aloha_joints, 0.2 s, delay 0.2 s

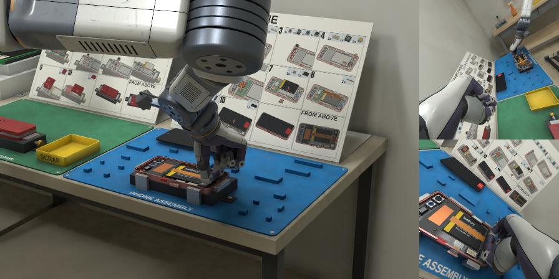R joints 82 85 -117 116 29 -42 77, 453 -432 28, 0 0 -100, 97 -24 0, 0, tips 18 40 106, 20 51 108, 7 44 68, -10 41 60, -21 40 54. L joints 79 8 -47 41 -86 86 120, 676 9 265, -5 -20 -98, -3 98 -20, 0, tips 14 -39 123, 21 -48 125, 4 -49 124, -12 -51 122, -28 -53 110. Torso joints 728. Base. Camera -652 -806 561, 88 31 -36, 32 -95 -1
[1.381, 0.136, -0.816, 0.715, -1.493, 1.503, 2.103, 0.00, 0.014, -0.039, 0.123, 0.021, -0.048, 0.125, 0.004, -0.049, 0.124, -0.012, -0.051, 0.122, -0.028, -0.053, 0.110, 1.439, 1.491, -2.043, 2.021, 0.515, -0.732, 1.352, 0.00, 0.018, 0.040, 0.106, 0.020, 0.051, 0.108, 0.007, 0.044, 0.068, -0.010, 0.041, 0.060, -0.021, 0.040, 0.054, 0.728, 0.000, 0.000, 0.000]

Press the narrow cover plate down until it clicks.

[1.381, 0.135, -0.816, 0.714, -1.493, 1.503, 2.102, 0.00, 0.014, -0.042, 0.122, 0.022, -0.051, 0.125, 0.004, -0.049, 0.124, -0.012, -0.051, 0.122, -0.028, -0.052, 0.110, 1.460, 1.515, -2.021, 2.045, 0.565, -0.756, 1.298, 0.00, 0.018, 0.044, 0.104, 0.020, 0.047, 0.106, 0.007, 0.044, 0.065, -0.010, 0.042, 0.058, -0.021, 0.041, 0.052, 0.728, 0.000, 0.000, 0.000]
